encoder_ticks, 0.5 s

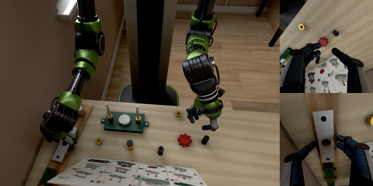R joints 1 12 83 -40 -98 -87, 533 -298 785, 0 -1 -100, 15 99 0, 53, tips 0 -36 146, 12 34 147, -12 35 147. L joints -9 -5 122 -31 -90 -134, 458 219 897, 0 0 -100, 71 70 0, 28, tips 0 23 145, 12 -22 146, -12 -22 147. Torso joints 634. Base. Camera 817 53 1542, -59 -8 -80, -10 99 -2
2056,2188,2987,1589,929,1057,53,0,-36,146,12,34,147,-12,35,147,1947,1997,3432,1695,1018,521,28,0,23,145,12,-22,146,-12,-22,147,634,0,0,2048

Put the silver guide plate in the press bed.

2057,2187,2978,1590,937,1063,44,0,-31,146,12,29,147,-12,30,147,1947,1997,3432,1695,1018,521,27,0,23,145,12,-22,146,-12,-22,147,634,0,0,2048
